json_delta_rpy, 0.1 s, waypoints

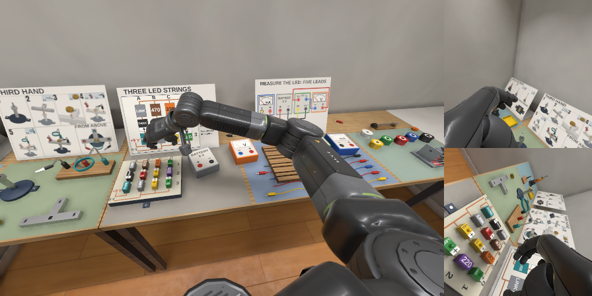R 580 -43 164, 47 -11 -88, 26 96 2, 50, tips 15 14 125, 23 79 125, 6 79 125, -10 40 66, -22 39 60. L 435 370 440, 77 -22 -60, -50 -79 -35, 96, tips 15 12 123, 21 -106 124, 4 -106 125, -13 -107 122, -28 -104 102. Base. Head -25 40. Camera 100 -35 560, 65 -33 -69, -43 -90 3

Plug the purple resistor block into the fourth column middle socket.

{"done": true}
